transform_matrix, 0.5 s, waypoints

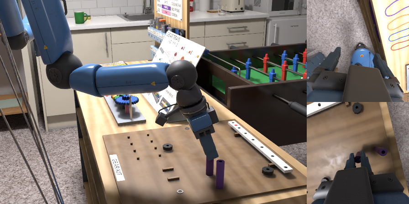R 385 -569 75, 30 -16 -94, -47 -88 0, 19. L 349 538 154, 0 0 -100, 60 -80 0, 94. Base. Camera -214 -1207 524, 52 78 -34, 83 -56 -3
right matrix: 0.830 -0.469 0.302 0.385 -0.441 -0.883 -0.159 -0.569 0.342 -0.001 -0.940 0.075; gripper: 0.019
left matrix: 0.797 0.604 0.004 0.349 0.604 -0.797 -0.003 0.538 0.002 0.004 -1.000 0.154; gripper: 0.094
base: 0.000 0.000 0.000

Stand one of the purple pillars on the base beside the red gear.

right matrix: 0.830 -0.467 0.303 0.387 -0.440 -0.884 -0.157 -0.562 0.342 -0.003 -0.940 0.137; gripper: 0.000
left matrix: 0.797 0.604 0.004 0.350 0.604 -0.797 -0.003 0.538 0.001 0.004 -1.000 0.154
